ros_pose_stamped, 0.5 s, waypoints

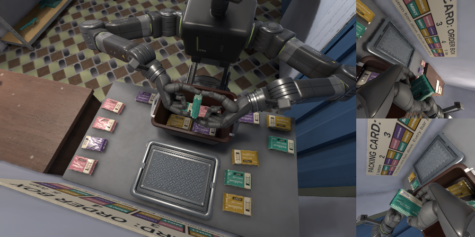R 526 2 235, 0 100 0, 72 0 -70, 34, tips 14 15 124, 15 81 125, 6 45 63, -10 43 56, -22 42 51. L 545 26 249, -7 -99 9, -73 11 68, 44, tips 15 -6 125, 15 -88 126, 7 -43 74, -10 -40 66, -22 -39 60. Base. Camera 782 39 666, -40 -15 -90, -27 96 -4
right_pose: {position: {x: 0.5258, y: 0.0016, z: 0.2346}, orientation: {x: -0.650, y: -0.275, z: -0.274, w: 0.653}}
right_gripper: {position: 0.0337}
right_thumb: {thumb_x: 0.0143, thumb_y: 0.0146, thumb_z: 0.1244}
right_index: {index_x: 0.0146, index_y: 0.0813, index_z: 0.1254}
right_middle: {middle_x: 0.0062, middle_y: 0.0453, middle_z: 0.0630}
right_ring: {ring_x: -0.0103, ring_y: 0.0428, ring_z: 0.0561}
right_little: {little_x: -0.0221, little_y: 0.0421, little_z: 0.0506}
left_pose: {position: {x: 0.5454, y: 0.0257, z: 0.2495}, orientation: {x: 0.608, y: -0.291, z: 0.271, w: 0.687}}
left_gripper: {position: 0.0443}
left_thumb: {thumb_x: 0.0146, thumb_y: -0.0060, thumb_z: 0.1245}
left_index: {index_x: 0.0146, index_y: -0.0876, index_z: 0.1257}
left_middle: {middle_x: 0.0065, middle_y: -0.0432, middle_z: 0.0739}
left_ring: {ring_x: -0.0099, ring_y: -0.0403, ring_z: 0.0660}
left_little: {little_x: -0.0217, little_y: -0.0391, little_z: 0.0596}
base: {forward: 0.0000, left: 0.0000, turn_left: 0.000}

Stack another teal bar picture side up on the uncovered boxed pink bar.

right_pose: {position: {x: 0.5256, y: 0.0019, z: 0.2350}, orientation: {x: -0.650, y: -0.275, z: -0.274, w: 0.653}}
right_gripper: {position: 0.0192}
right_thumb: {thumb_x: 0.0161, thumb_y: 0.0411, thumb_z: 0.1185}
right_index: {index_x: 0.0176, index_y: 0.0536, index_z: 0.1202}
right_middle: {middle_x: 0.0062, middle_y: 0.0445, middle_z: 0.0636}
right_ring: {ring_x: -0.0106, ring_y: 0.0423, ring_z: 0.0560}
right_little: {little_x: -0.0214, little_y: 0.0411, little_z: 0.0512}
left_pose: {position: {x: 0.5448, y: 0.0154, z: 0.2501}, orientation: {x: 0.609, y: -0.290, z: 0.271, w: 0.687}}
left_gripper: {position: 0.0399}
left_thumb: {thumb_x: 0.0146, thumb_y: -0.0110, thumb_z: 0.1245}
left_index: {index_x: 0.0146, index_y: -0.0836, index_z: 0.1257}
left_middle: {middle_x: 0.0065, middle_y: -0.0433, middle_z: 0.0734}
left_ring: {ring_x: -0.0099, ring_y: -0.0403, ring_z: 0.0654}
left_little: {little_x: -0.0215, little_y: -0.0391, little_z: 0.0596}
base: {forward: 0.0003, left: 0.0006, turn_left: 0.000}
